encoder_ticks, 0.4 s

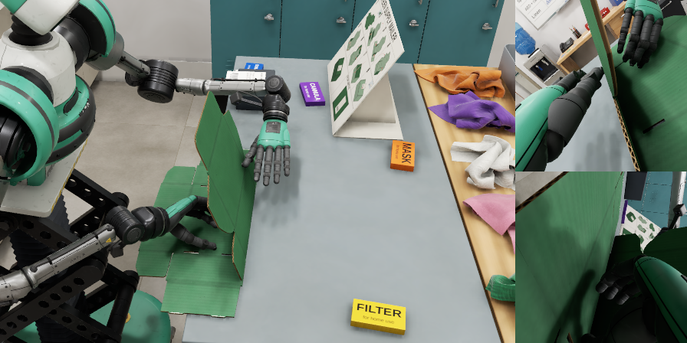R joints -14 39 -25 135 23 -29 -64, 390 -69 816, 82 3 -57, 2 100 9, 52, tips 14 13 124, 21 81 125, 4 80 125, -13 81 122, -29 83 110. L joints 37 32 -25 84 95 -83 -72, 492 118 837, -2 -36 -93, 3 93 -36, 31, tips 57 -102 76, 27 -143 97, 5 -153 102, -18 -145 98, -40 -123 85. Torso joints 235. Base. Camera 528 -1044 1719, -4 80 -60, 100 6 2
1891,2494,1765,3581,2311,1718,1319,52,14,13,124,21,81,125,4,80,125,-13,81,122,-29,83,110,2472,2412,1768,3006,3126,1106,1226,31,57,-102,76,27,-143,97,5,-153,102,-18,-145,98,-40,-123,85,235,0,0,2048

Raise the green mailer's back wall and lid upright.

1894,2494,1761,3567,2323,1722,1323,50,33,16,124,23,81,126,4,80,125,-13,81,122,-28,83,110,2596,2366,1770,2773,3153,1028,1102,32,59,-101,76,26,-144,97,5,-153,102,-18,-145,97,-40,-124,84,235,0,0,2048
